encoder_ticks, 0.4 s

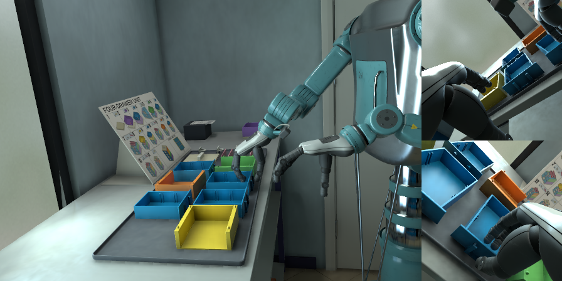R joints 51 -2 -70 83 4 -93 78, 492 50 837, 1 0 -100, 98 -19 1, 24, tips 15 28 124, 21 66 125, 4 66 125. L joints -22 20 -5 141 -7 -51 24, 388 243 883, 42 0 -91, -91 0 -42, 96, tips 15 12 123, 21 -106 124, 4 -106 125. Torso joints 316. Base. Camera 550 993 1184, 5 -97 -23, -100 -2 -9
2628,2027,1252,2987,2094,992,2936,24,15,28,124,21,66,125,4,66,125,1801,2275,1992,3651,1971,1471,2322,96,15,12,123,21,-106,124,4,-106,125,316,0,0,2048

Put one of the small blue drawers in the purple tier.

2628,2027,1253,2987,2095,992,2936,11,15,35,124,21,59,125,4,59,125,1801,2275,1992,3651,1971,1471,2322,96,15,12,123,21,-106,124,4,-106,125,316,0,0,2048
